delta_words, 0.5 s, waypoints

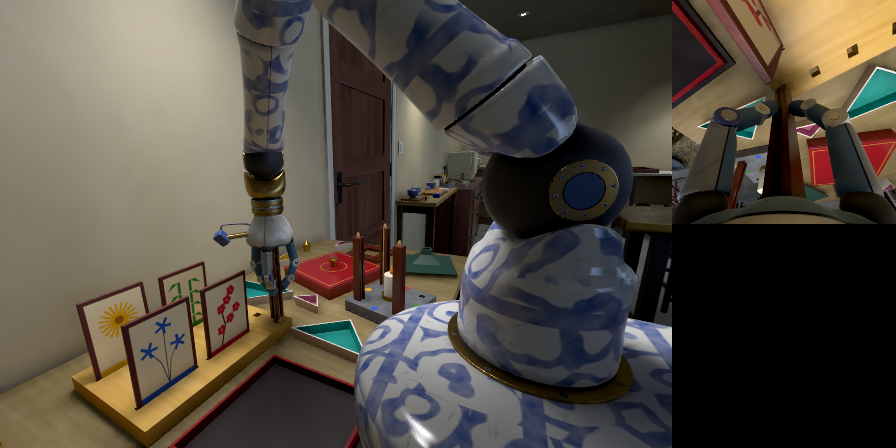R -134 256 566, 0 100 0, -1 0 100, 17, tips 0 -17 146, 13 7 147, -15 10 147. Base. Camera 364, -1 23 97, 100 3 0

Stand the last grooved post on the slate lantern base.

R right 40 up 74 away 48 cw 13 close 14t500508497i490495495m510492495 B500500500
